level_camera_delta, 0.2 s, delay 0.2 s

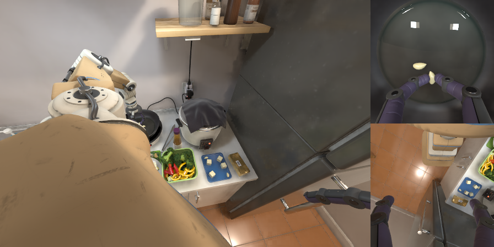R 252 230 -8, 0 100 0, -58 0 81, 126, tips 0 -74 146, 0 74 147. L -307 613 573, 0 100 -1, -97 0 -25, 6, tips 0 12 146, 0 -11 146. Base. Head 54 47. Camera 703, 0 73 68, 100 0 0

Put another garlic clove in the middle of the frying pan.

R499500499500500500500i500500500 L501512498500500500494t500495498i500507497 B500500500 E500500
